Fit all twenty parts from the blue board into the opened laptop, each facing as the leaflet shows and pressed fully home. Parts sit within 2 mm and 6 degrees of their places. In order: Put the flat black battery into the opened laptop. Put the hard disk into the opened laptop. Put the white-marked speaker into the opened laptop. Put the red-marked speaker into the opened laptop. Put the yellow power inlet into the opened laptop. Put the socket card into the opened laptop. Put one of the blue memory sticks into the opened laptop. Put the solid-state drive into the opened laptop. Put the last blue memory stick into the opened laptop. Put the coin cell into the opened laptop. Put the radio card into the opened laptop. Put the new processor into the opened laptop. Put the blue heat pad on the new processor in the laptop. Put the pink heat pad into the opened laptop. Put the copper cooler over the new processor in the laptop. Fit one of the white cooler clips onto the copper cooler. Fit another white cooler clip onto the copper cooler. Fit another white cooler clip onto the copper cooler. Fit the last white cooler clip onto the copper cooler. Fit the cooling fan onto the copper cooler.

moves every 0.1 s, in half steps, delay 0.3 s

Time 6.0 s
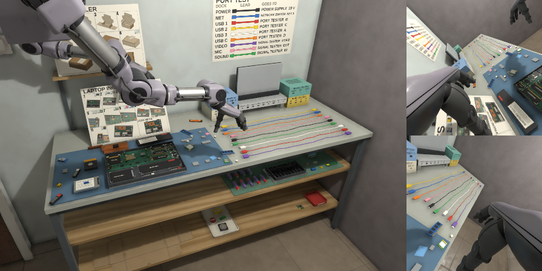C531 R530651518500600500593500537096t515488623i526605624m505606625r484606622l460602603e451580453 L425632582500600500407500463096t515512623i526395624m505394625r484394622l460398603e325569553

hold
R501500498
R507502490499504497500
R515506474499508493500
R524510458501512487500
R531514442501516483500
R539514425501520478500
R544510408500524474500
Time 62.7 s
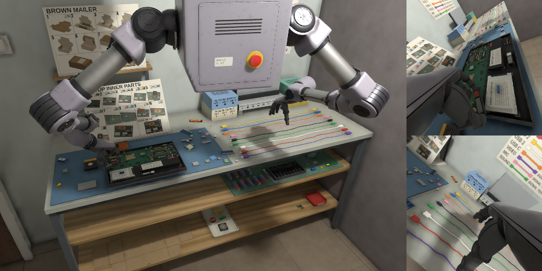C531 R595660561500600500455500589096t515488623i526605624m505606625r484606622l460602603e638595466 L407687500502600499440500420034t515488624i523422625m505456564r488458557l473461552e408591420

L606500511498520499500
L608500511498520499500
L607500513498520499500
L607500513499520497500
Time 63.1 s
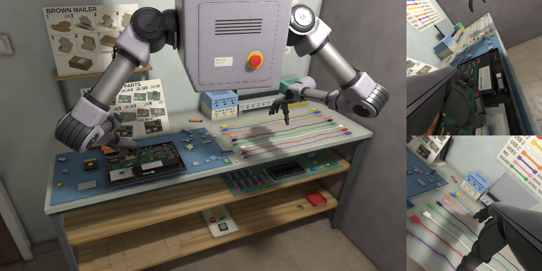C531 R595660561500600500455500589096t515488623i526605624m505606625r484606622l460602603e638595466 L430687503502600498429500430035t514488624i523422625m505456564r488458557l472460552e426605417

L607498515499520497500
L604500512498520499500
L589506510498516499500
L567514507498512499500
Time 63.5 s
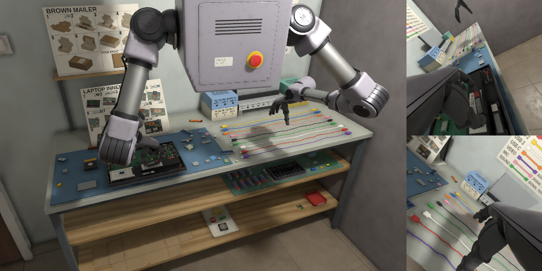C531 R595660561500600500455500589096t515488623i526605624m505606625r484606622l460602603e638595466 L453687505503600497419501441035t514488624i523422625m505456564r488458557l472460552e454617421

L537516505498508499500
L516514503
L503508499
hold
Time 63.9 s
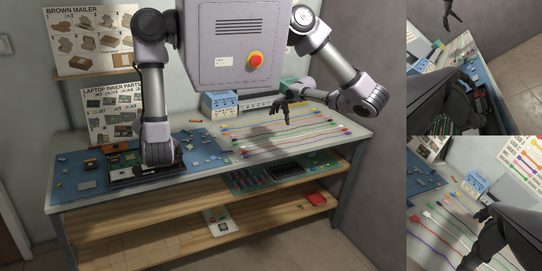C531 R595660561500600500455500589096t515488623i526605624m505606625r484606622l460602603e638595466 L471689507503600496413500451035t514488624i523422625m505456564r488458557l472460552e474620428

Lt502492500
hold
hold
hold
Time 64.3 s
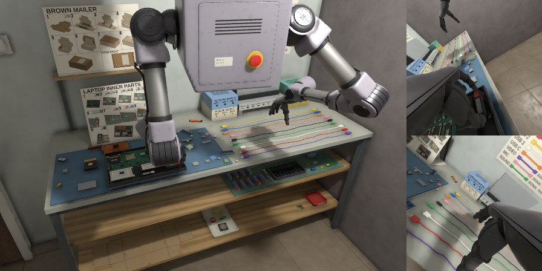C531 R595660561500600500455500589096t515488623i526605624m505606625r484606622l460602603e639595466 L472690507503600496413500451035t514488624i523422625m505456564r488458557l472460552e475620428

hold
L502504501502500501500
L502508501504500502500
L502512501504500500500
L500514500504500500500
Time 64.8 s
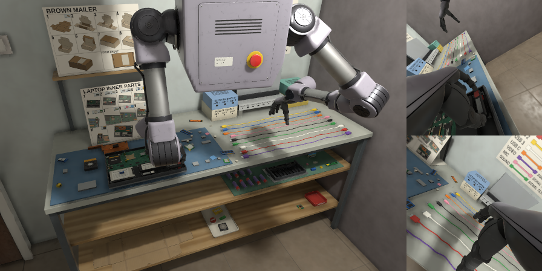C531 R595660561500600500455500589096t515488623i526605624m505606625r484606622l460602603e639595466 L472690507503600496413500451035t515488625i523422625m505456564r488458557l472460552e475620428

L500512500
L500510500
L500508500
L500508500
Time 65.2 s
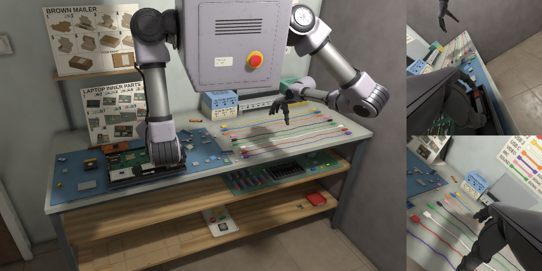C531 R595660561500600500455500589096t515488623i526605624m505606625r484606622l460602603e639595466 L472693507502600499413501451035t515488625i523422625m505456564r488458557l472460552e475620428

L502506501
L502504501
L500504500
hold
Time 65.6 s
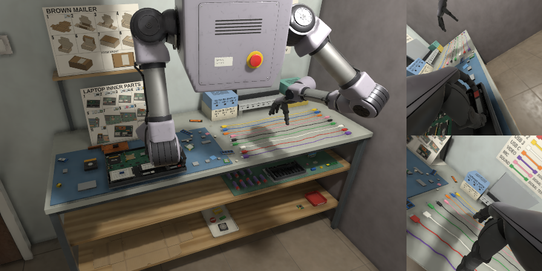C531 R595660561500600500455500589096t515488623i526605624m505606625r484606622l460602603e639595466 L472695507502600499413501451035t515488625i523422625m505456564r488458557l472460552e475620428

hold
Lt501496500i500504500
Lt499500500i500501500
L500502500t500501500i500499500
Lt500501500
Lt500501500i500498500
Lt500501500
Lt500502500i500497500
hold
Lt500501500i500496500
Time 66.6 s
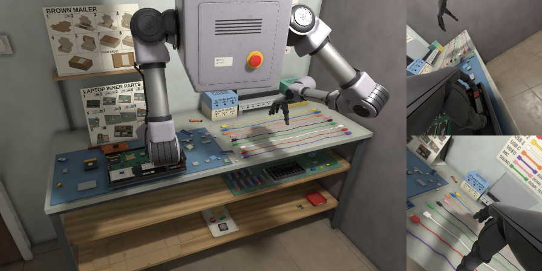C531 R595660561500600500455500589096t515488623i526605624m505606625r484606622l460602603e639595466 L472695507503600499413502451038t515491625i523421625m505456564r488458557l472460552e474620428

L500500500t500499500
Li500496500
L500498500i500496500
L502494501i500496500
L502492501i500496500
L502488501500498500500t501498500i500503501m500501510r500502509l501502507
L500484500t500494500i499508501
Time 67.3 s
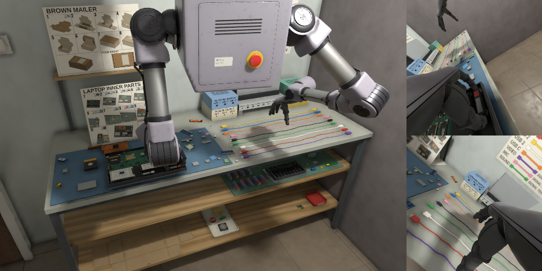C531 R595660561500600500455500589096t515488623i526605624m505606625r484606622l460602603e639595466 L471694507502600499413502451039t515491625i524419625m505456564r488458557l472460552e474620428

L494482498500494500500t500491500i499512500m500500508
L486480496500488500500t500490500i499512500
L478484495500478500500t500490500i499507500
L470492494500468500500t500491500i499506500
